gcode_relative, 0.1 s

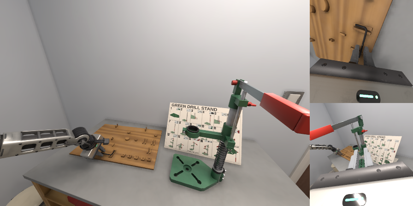R 410 -277 368, 59 80 -3, 80 -59 0, 15. L 437 495 33, 44 9 -89, -88 -18 -45, 14. Base. Head 22 20. Camera 126 36 508, 87 36 -34, 38 -92 0

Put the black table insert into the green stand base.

T2 G91 G1 X-1.8 Y8.9 Z10.8 A-1.3 B-0.5 C1.5 S10.1
